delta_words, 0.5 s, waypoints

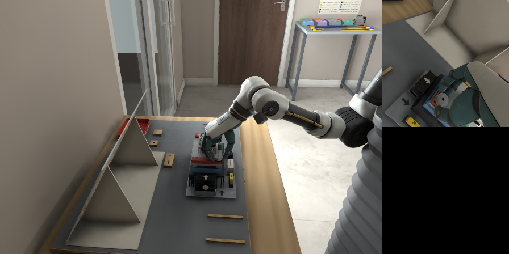R 72 513 674, 1 100 -1, -99 0 -11, 23, tips 15 27 125, 24 65 125, 6 66 125, -10 40 61, -21 39 56. Base. Camera 1466, -1 52 85, 100 2 0

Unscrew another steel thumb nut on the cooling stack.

R left 1 tipaway 1 cw 47 close 1t500500500i500500500m500500500r500500504l500500503 B500500500
